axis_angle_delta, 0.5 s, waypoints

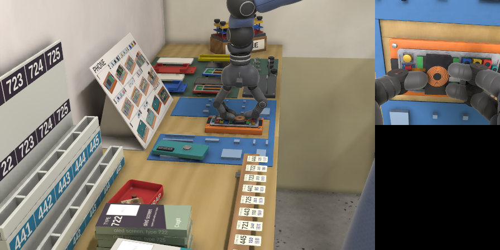R 758 -332 31, 0 0 -100, 83 56 0, 25, tips 0 -25 158, 15 23 161, -15 23 161. Camera -144 774 657, 65 -64 -41, -71 -70 -4

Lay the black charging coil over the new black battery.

position: 0.0 0.0 -0.1; rotation: 0.29 0.95 -0.08 0.5; gripper: 2.9; thumb: 0.0 -0.2 0.0; index: 0.0 0.3 0.0; middle: 0.0 0.3 0.0
